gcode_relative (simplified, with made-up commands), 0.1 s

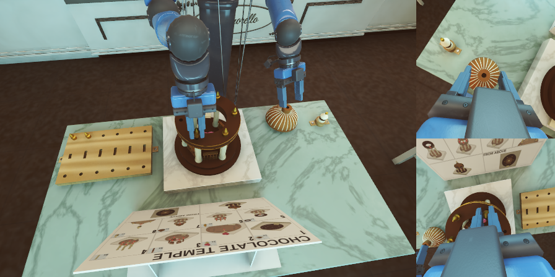R 561 -44 211, 25 5 -97, 17 -99 0, 15. L 334 277 101, 46 26 -85, 50 -87 0, 63. Base. Camera 846 -6 635, -53 -2 -85, -4 100 1

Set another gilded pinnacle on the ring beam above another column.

T1 G91 G1 X0.9 Y0.3 Z-4.3 A0.0 B0.0 C0.0 S10.1
